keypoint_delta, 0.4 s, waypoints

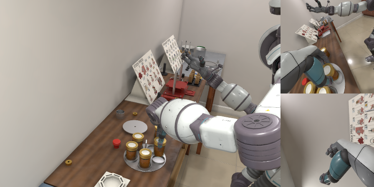R 353 474 1560, -45 -71 -54, -76 -1 64, 80, tips 21 7 153, 33 108 155, 9 108 155. L 147 734 1031, 0 100 0, -13 0 -99, 50, tips 21 -23 153, 34 -93 155, 9 -94 155. Base. Camera 862, 3 43 90, 100 -7 0

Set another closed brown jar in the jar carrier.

R500500500497500503504500497t499500500i500499500m500501500 L502525499502500515498500485t501474494i498513498m499513497 B500500500
